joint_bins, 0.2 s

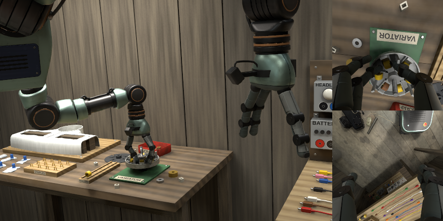R joints -30 130 108 -61 50 108, 447 -431 1121, 0 0 -100, 0 100 0, 126, tips 0 -75 146, 12 74 147, -12 74 147. L joints 6 17 93 20 -98 -47, 448 325 866, -1 -5 -100, -66 75 -3, 31, tips 0 19 145, 12 -41 146, -12 -18 147. Torso joints 836. Base. Camera 28 -981 1323, 37 91 -21, 92 -39 -7

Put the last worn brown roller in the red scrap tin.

128 128 128 128 128 128 255 128 128 128 128 128 128 128 128 128 128 128 129 129 127 128 63 128 128 128 128 128 128 128 128 128 128 128 128 128
